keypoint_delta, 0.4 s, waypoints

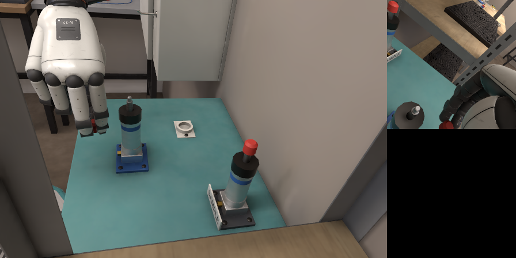R -153 318 412, 1 100 0, 27 0 -96, 12, tips 21 47 176, 34 80 178, 9 80 177, -14 59 80, -31 59 73. Camera 450, 7 61 79, 99 -11 0

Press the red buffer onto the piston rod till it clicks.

R546420530501500488495500511t502517494i498489496m500493497r499502499l501500500
